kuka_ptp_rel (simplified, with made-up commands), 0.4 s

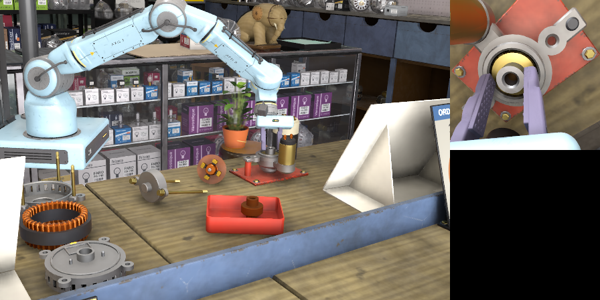R joints 10 58 18 73 -68 69 -85, 698 -89 82, 3 -42 -91, -100 -8 1, 33. Torso joints 582. Base. Camera 615 -1600 527, -2 96 -29, 100 3 3

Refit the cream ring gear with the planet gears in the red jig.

PTP_REL {A1 0.13, A2 -1.00, A3 0.05, A4 0.72, A5 0.22, A6 0.23, A7 -0.26}
GRIP(43.3)
